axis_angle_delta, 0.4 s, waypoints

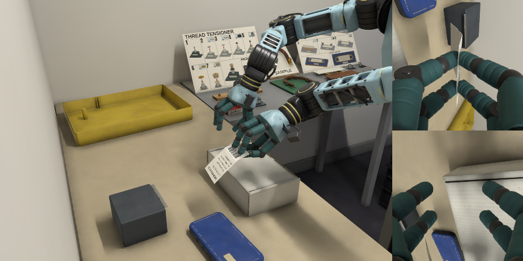R 556 -238 147, 43 -8 -90, -88 16 -44, 50, tips 18 -33 131, 19 33 131, -19 34 131, -19 -32 131. L 605 -71 170, 87 -9 -49, 49 -4 87, 0, tips 19 6 129, 19 -4 131, -19 -5 130, -19 6 130. Base. Camera 982 589 607, -32 -83 -45, -93 38 -3

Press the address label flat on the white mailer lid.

right position: 0.4 -0.4 -0.3; rotation: 0.69 0.72 0.08 0.4; gripper: 5.0; thumb: 0.0 0.1 0.0; index: 0.0 -0.1 0.0; middle: 0.0 0.0 0.0; ring: 0.0 0.0 0.0
left position: 0.4 -0.4 -0.3; rotation: 0.81 0.58 0.07 0.3; thumb: 0.0 -1.9 -1.1; index: 0.0 3.0 -2.2; middle: 0.0 2.9 -2.1; ring: 0.0 -3.1 -2.2
base: 0.0 0.0 0.0
